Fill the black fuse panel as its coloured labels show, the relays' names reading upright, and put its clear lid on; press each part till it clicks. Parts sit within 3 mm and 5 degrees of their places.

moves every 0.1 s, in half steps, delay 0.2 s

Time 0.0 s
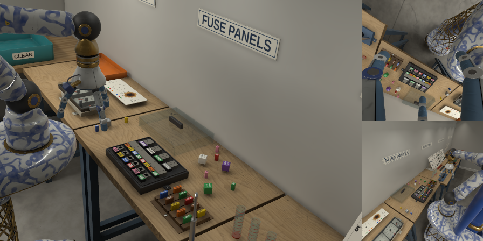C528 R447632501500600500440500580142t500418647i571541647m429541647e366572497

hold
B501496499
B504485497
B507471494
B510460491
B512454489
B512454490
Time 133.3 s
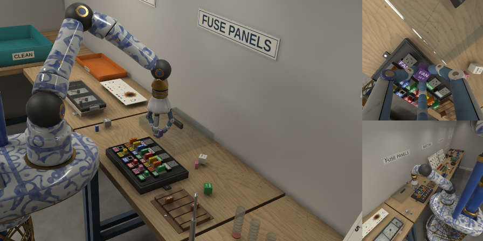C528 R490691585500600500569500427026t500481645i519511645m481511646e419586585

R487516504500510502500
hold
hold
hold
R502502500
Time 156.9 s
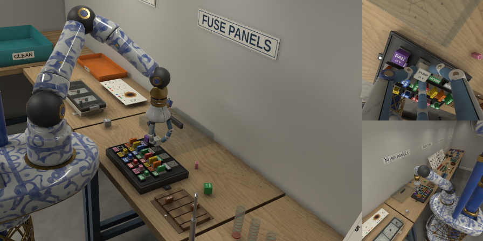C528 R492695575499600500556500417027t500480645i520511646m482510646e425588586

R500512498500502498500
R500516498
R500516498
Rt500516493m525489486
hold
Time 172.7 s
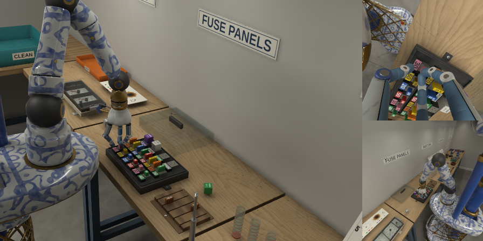C528 R457699572500600500583500556012t500471646i506502645m494502645e416567562

R500514500i501504503m498508504
R500506502i500501501m500502501
R502494500t500499500i501499499m499499499
R515486492500496500500t500497500i507503500m493503500e499496496
R533480480500490500500t500491500i516509500m484509500
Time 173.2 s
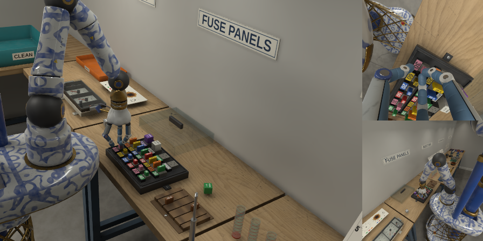C528 R457698572500600500583500556013t500471646i506503646m493503646e416567561

R557482465500480500500t500487500i521513501m480513501
R577488454500472500500t500491500i516510501
R588492447500470500500t500498500
R592494446498468500500t500502500
R590498445498468500500t500504500
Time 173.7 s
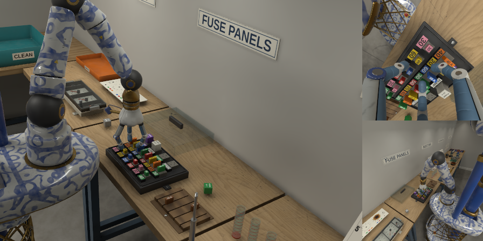C528 R471694564499600500572501569052t500459647i526515647m474515647e422566559

R590500445500468498500t500504500i501501500m499501500e563520498
R590500445500468498500t500505500
R590498445498468498500t500504500
R590500445498468498500
R592500446500468498500
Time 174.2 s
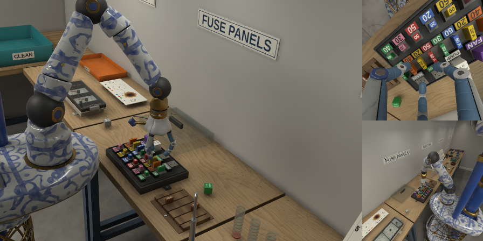C528 R498694549499600500546501589051t500466647i529516647m471516647e443572557

R592502446500468498500
R590504445500470498500e563536478
R588506447500470498500
R590510447500470498500
R583516450500470498500
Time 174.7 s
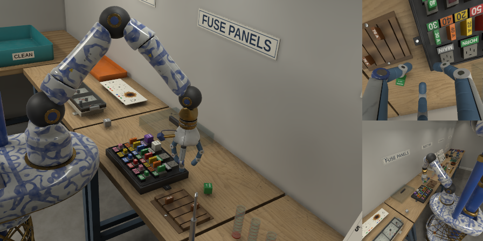C528 R523695534499600500518500598051t500467647i529517647m471517647e462581551

R572524457500474498500
R548530472501482496500
R526530485499490496500
R511518495
hold
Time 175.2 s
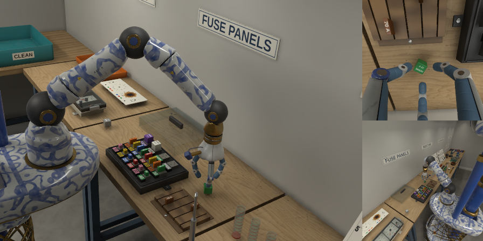C528 R539701524500600500497500600051t500467647i529517647m471517647e475592543

hold
hold
hold
R498512502
R498524502
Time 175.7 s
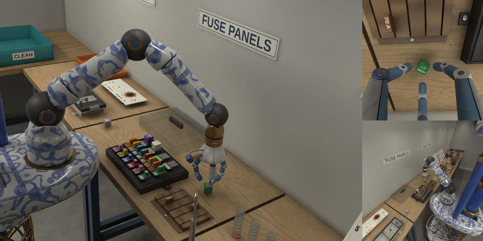C528 R540702524500600499497501600051t500467647i529517647m471517647e475593543

R498526500500502500500
R498518500
R498510500
Re501504506
hold
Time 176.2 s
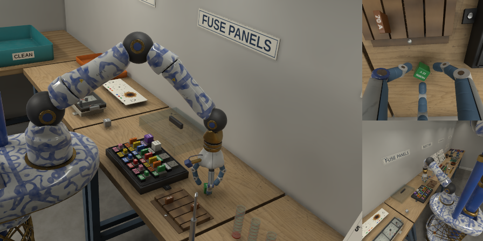C528 R539707524500600499498501600051t500467647i529517647m471517647e477595543

hold
Rt500503500i497498500m503499500
Rt500505500i495497500m505497500
Rt500505500
Rt500505500i495497500m504497500
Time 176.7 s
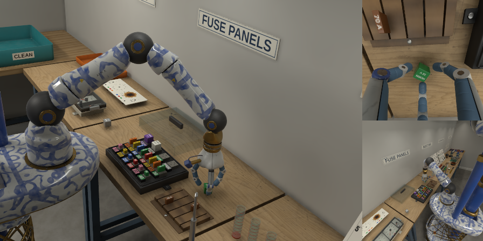C528 R539707524500600499498501600046t500469647i526515647m473516647e477595544

Rt500505500i495497500m505497500
Rt500505500i495497500
Rt500505500i495497500m505497500
Rt500505500i499500500m501500500
Rt500503498i494497497m506497497
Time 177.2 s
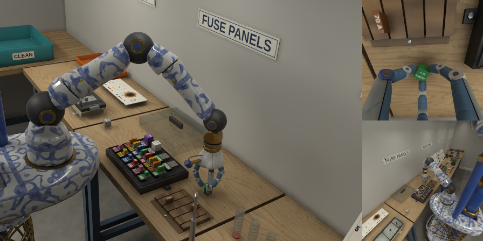C528 R539707524500600499498501600032t500477647i520512647m479512647e477595544

Rt500510495i485491492m515492492
Rt500516492i476486486m523487487
Rt500518491i475486485m524486486
R500496500t500517492i476488486m524487487
R498478502i476488486
R493456507500496500500
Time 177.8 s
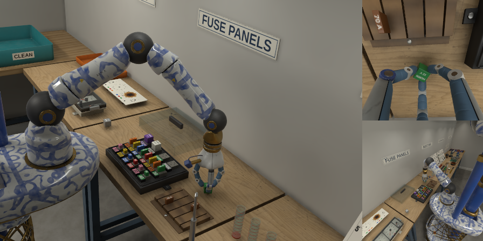C528 R539707524500600499498501600027t500479645i519510646m481510646e477595544

R477438523500488500500m524488487
R458432541500482502500
R442444559500476502500
R432464570500472502500e438450524
R428482575500468502500e440458524
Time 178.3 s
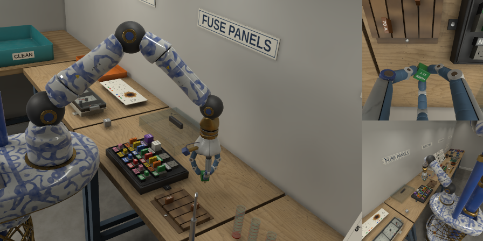C528 R534695529501600499491501600027t500479645i519510646m481510646e469586545

R425492577500468502500e443464521
R425500577502468502500e447470517
R426502575502468502500
R428508573500470500500
R435512566500474500500i475489486
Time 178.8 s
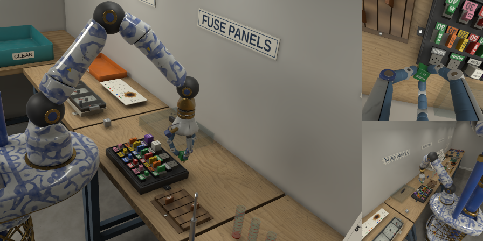C528 R513690551500600500460500592027t500479645i519510646m481510646e450573551

R456518545500482502500
R476522525500490502500
R490516511
R496504503502498500500
hold
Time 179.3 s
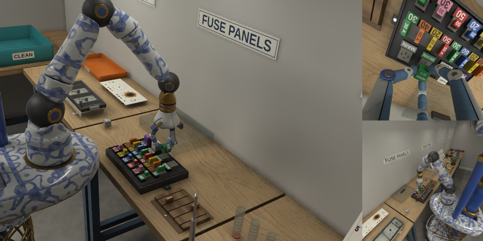C528 R501694563500600499445501583026t500480645i518510646m481510646e446572554

hold
R500502498502500502500m525489486
R500504498503498504500
R500506498
R498508498
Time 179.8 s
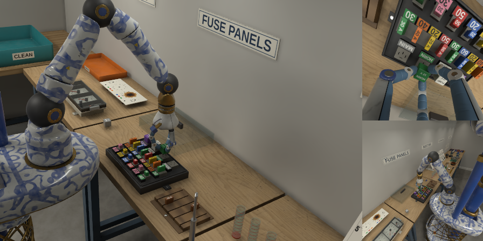C528 R500695563499600501444499583026t500480645i519510646m481511646e447572553

R498512498
R500512500
R500508500
hold
hold
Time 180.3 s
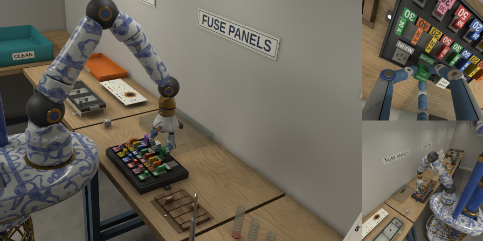C528 R500697563498600502443498582026t500480645i519510646m481511646e448573554

R500512500t500517492i473488484m526488485
R500518500m527487484
hold
R498512500i472487483
hold
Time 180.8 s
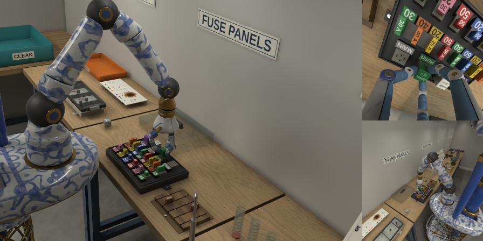C528 R500698563498600502443498582026t500481645i518511646m481511646e449574554

hold
R500510500t500512494i478490488m521490489
R500508500t500504498i492497497m508496497
R500506500t500499500i500500501m500500501
R498504500t500499500i501500500m499500500
R498502502t500498500i501501500m499501500
R500498502t500498500i501501499m499501499
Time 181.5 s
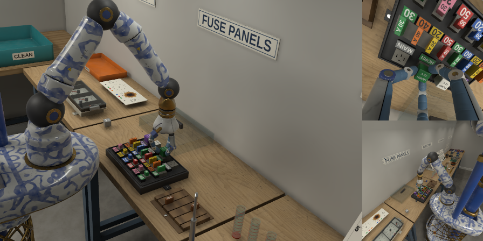C528 R500699563498600502443498582029t500479645i520511647m479511647e449574554

R500488500t500494501i505504500m496503500
R500478500t500493501i507505500m494504500
R500472500498500498500t500493501i505503500m496503500e479488503
R502472500496502497500
R500482500
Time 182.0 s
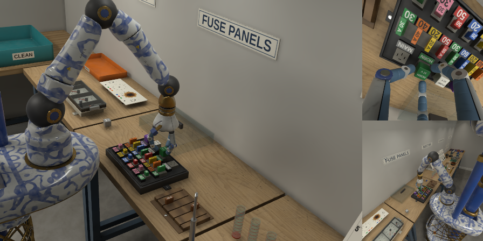C528 R500695563498600502443498582042t500473646i526515646m474514646e448573553

hold
hold
hold
Rt500508500i491495500m508495500
Rt500520500i488493502m512493502
Ri488493502m512493502
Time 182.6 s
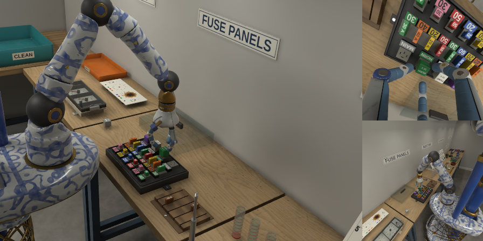C528 R500692563499600500444499583042t500472646i525515646m475514646e445571554

Rt500512500i488493499m512493499
hold
Rm506497499
hold
hold
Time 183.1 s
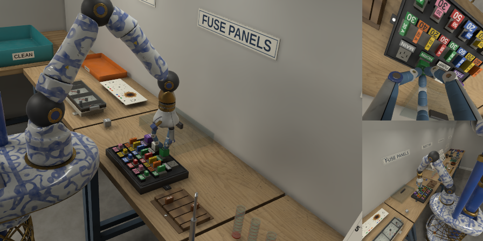C528 R500692563499600500444499583006t500490646i510506647m490506647e445571554

hold
R502510500
R502522500
R500526500
R498532500m499500500
R498532502498500502500t500499501i498500501m498501501
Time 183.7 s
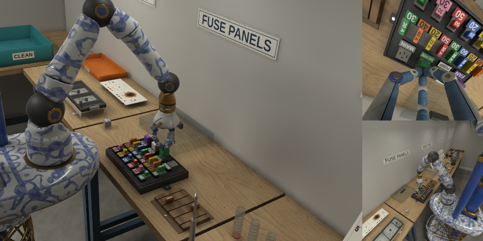C528 R501694563500600500444500583004t500490646i509505646m492505646e446572554

Rt500499502i498500502
Rt500498503i498500503m496501503
Rt500497503
R500522502i499500502
R500510502t500499500i500501500m499501500
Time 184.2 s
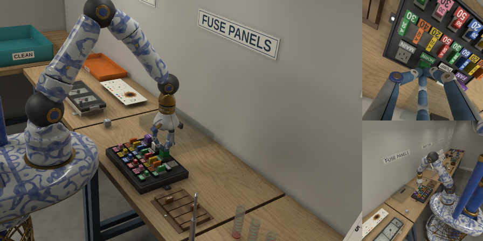C528 R500695563500600499444500583002t500491647i508504647m492504647e446573555

R497496504t500500499i501501499m500501499
R488484513t500499499i502502499m499501499
R475478525t500495500i505503500m497502500
R456482547500504500500t500490500i509505500m491505500
R439486565500506500500t500485500i513507500m487508500
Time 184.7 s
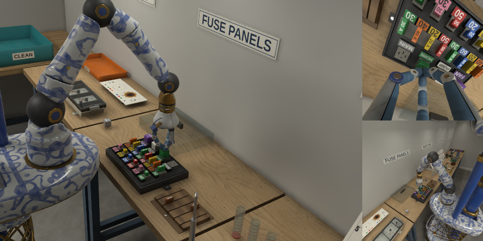C528 R499694564499600499444500583003t500491646i508505646m491505646e445572555

R430492573500506500500t500483500i515509500m484509500
R429494575502506500500t500486500i513508500m487507500e451494522
R429498575502506500500
R427498577500506500500
R428498575500506500500
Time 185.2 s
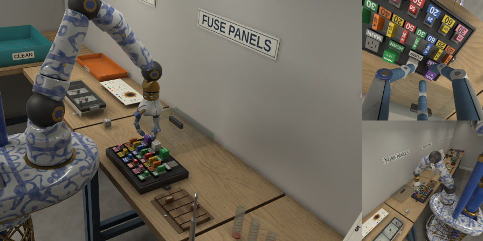C528 R482690582500600500448500586045t500469647i526515646m474515646e430568559

R428500575502506502500
R427500577502506502500
R429500575500506500500
R430504573500506500500
R429508575502506500500e461516533
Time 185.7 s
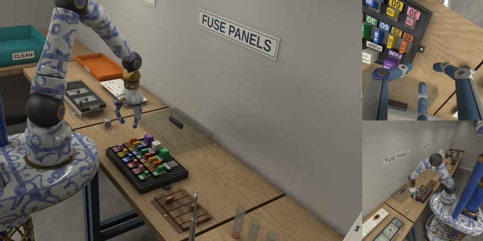C528 R462690603500600499454501589050t500467646i528517646m471516646e420569565

R429512575502506500500e461520537
R430518573502506502500e465526538
R437530564502506502500
R449540554502504500500
R467542536
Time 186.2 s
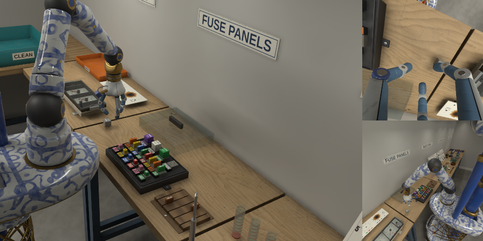C528 R445693621500600499459501591050t500467646i528517646m471516646e411574573

R486536516
R496520503
hold
hold
hold
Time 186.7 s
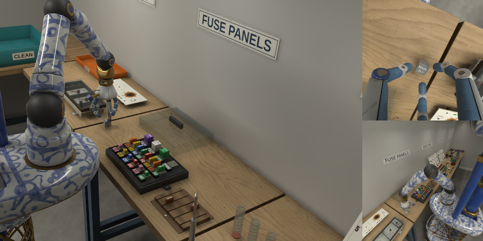C528 R437702629500600500460500592050t500467646i528517646m471516646e408580581

hold
R502512500500498500500
R502524498500494500500
R500526498500492500500
R500518500500494500500
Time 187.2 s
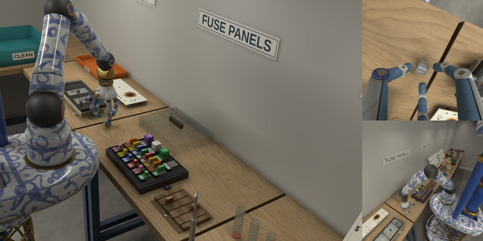C528 R437704629500600500459500591050t500467646i528517646m471516646e409582582

R500508500
hold
hold
Rt500502500i499499500m502500500
Rt500505500i497498500m504498500
hold
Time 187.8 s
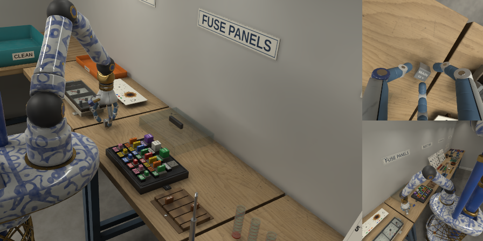C528 R437707629500600500456500590050t500467646i528517646m471516646e410583583

Rt500505500i497498500m503498500
Rt500505500i497498500m503498500
Rt500505500i497498500m503498500
Rt500505500i497498500m503498500
Rt500505500i497498500m503498500
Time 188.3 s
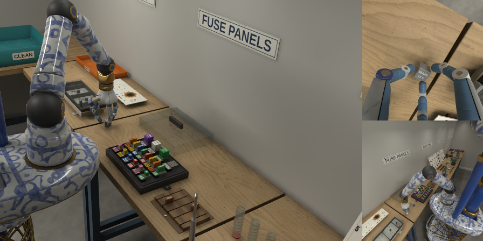C528 R437707629500600500456500590039t500474646i525514646m476514646e410583583

Rt500505500i497498500m503498500
Rt500505500i497498500m503498500
Rt500501500i500500501m500501500
Rt500506497i491495496m509495496
Rt500513493i482490490m518490491
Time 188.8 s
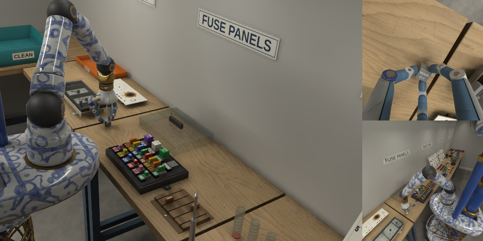C528 R437707629500600500456500590029t500481647i521512647m479512646e410583583

Rt500518490i476486485m524486486
R500498500t500516491i477488487
R502480498500502500500m522488487
R505456495500508500500t500515492
R517436482500522500500
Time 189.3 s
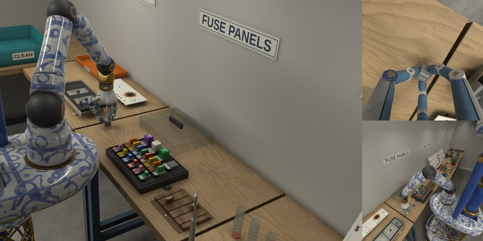C528 R437707629500600500456500590024t500484645i519511645m481510645e410583583

R529428467500538500500
R540438455500550500500
R547454448498558500500e497472465
R550468446498560502500e499482476
R550478444500562502500
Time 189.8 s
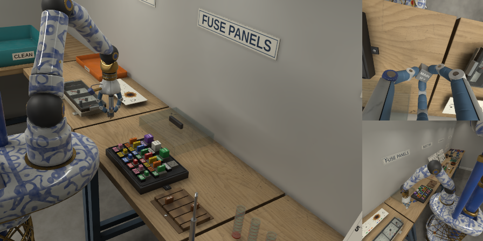C528 R444691621500600501487500599024t500484645i519511645m481510645e409572571

R552486442500562500500
R552490442498562500500
R552494442498562500500
R554496443498562500500t500515493i478489488m523489487
R552496440498562500500e510500501
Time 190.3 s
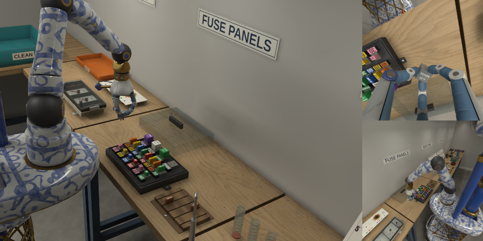C528 R456686607500600500538500593024t500484645i519511645m481510645e411570567

R552498440498562500500e509502505
R552500442500562500500e515504506
R554500443500562500500
R552500442498560500500
R552500442498562500500
